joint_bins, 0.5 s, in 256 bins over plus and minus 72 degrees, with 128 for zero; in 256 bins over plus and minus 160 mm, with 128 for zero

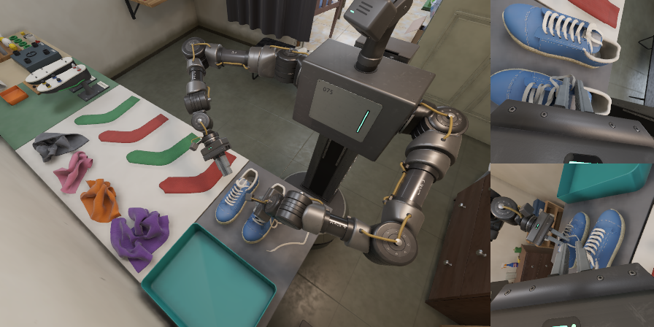R joints 92 70 -108 122 -21 12 -59, 481 -228 189, 29 80 -53, 50 -59 -63, 14. L joints 78 10 -85 90 -64 7 89, 464 -80 100, -20 -53 -82, -95 -9 29, 12. Torso joints 720. Base. Camera 767 147 920, -41 -39 -83, -65 76 -4

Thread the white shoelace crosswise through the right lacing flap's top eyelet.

128 128 128 128 128 128 128 32 131 127 128 128 125 130 129 29 128 128 128 128
